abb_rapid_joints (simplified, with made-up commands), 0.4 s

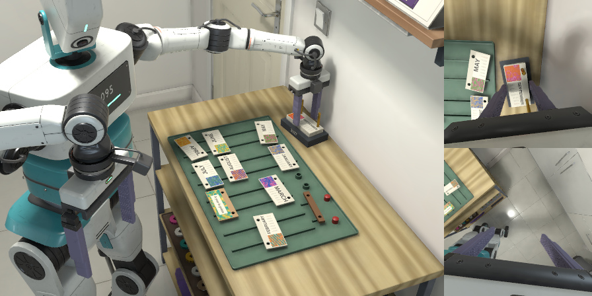R joints -12 127 32 104 -51 95 -150, 372 -347 405, 0 0 -100, 0 -100 0, 128. L joints 57 64 -57 44 -102 82 -58, 445 649 58, 0 0 -100, 57 82 0, 62. Torso joints 391. Base. Camera 837 -897 1149, -32 72 -61, 91 41 0
T_ROB_R: MoveAbsJ [-11.6,127.1,31.6,103.7,-50.7,95.3,-150.1], v10, fine, tool0;
T_ROB_R: g_MoveTo 128.0;
T_ROB_L: MoveAbsJ [56.6,64.3,-56.6,44.2,-101.6,82.1,-58.2], v10, fine, tool0;
T_ROB_L: g_MoveTo 62.1;
Set_torso [391.5];
Set_base [0.0,0.0,0.0];

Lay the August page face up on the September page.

T_ROB_L: MoveAbsJ [50.0,75.0,-55.9,69.0,-97.4,82.0,-45.6], v300, fine, tool0;
Set_base [0.1,0.0,0.0];
